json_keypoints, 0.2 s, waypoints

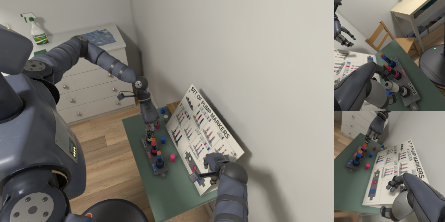R 519 -156 203, 0 0 -100, 34 94 0, 45, tips 15 16 124, 23 77 125, 6 77 125, -10 40 66, -22 40 60. L 405 205 122, -1 1 -100, 3 100 1, 35, tips 15 -22 124, 23 -72 125, 7 -72 125, -10 -41 65, -22 -40 58. Camera 243 -423 929, 26 63 -73, 91 -41 -3
{"right": {"points": [518.3, -156.1, 322.8, 507.6, -187.0, 202.7, 529.9, -125.4, 202.8], "thumb": [14.9, 16.3, 124.2], "index": [23.5, 76.7, 125.3], "middle": [6.4, 76.8, 125.4], "ring": [-9.6, 40.4, 65.5], "little": [-21.6, 39.5, 59.5]}, "left": {"points": [406.2, 203.7, 242.4, 406.0, 232.1, 122.6, 404.4, 177.1, 122.2], "thumb": [14.9, -21.8, 124.4], "index": [23.2, -71.9, 125.0], "middle": [6.8, -71.6, 125.0], "ring": [-9.9, -41.0, 65.0], "little": [-21.5, -39.7, 58.5]}}

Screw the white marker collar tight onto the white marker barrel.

{"right": {"points": [518.5, -156.4, 322.5, 507.8, -187.3, 202.5, 530.1, -125.8, 202.5], "thumb": [15.0, 16.4, 124.3], "index": [23.9, 76.5, 125.3], "middle": [6.4, 76.7, 125.3], "ring": [-9.6, 40.4, 65.2], "little": [-21.2, 39.5, 58.9]}, "left": {"points": [405.5, 202.7, 243.0, 398.1, 230.0, 123.1, 412.2, 176.3, 122.9], "thumb": [15.0, -21.4, 124.5], "index": [23.3, -72.3, 125.0], "middle": [6.8, -71.4, 124.9], "ring": [-9.9, -40.5, 65.6], "little": [-20.9, -39.6, 59.1]}}
